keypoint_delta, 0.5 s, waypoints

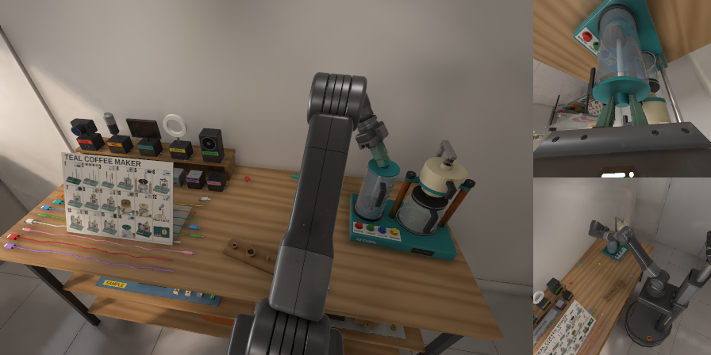R 384 499 676, 46 76 -45, 70 0 72, 24. Base. Camera 780, 0 64 77, 100 0 0

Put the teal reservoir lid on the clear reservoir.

R500511501491500491508500509 B500500500
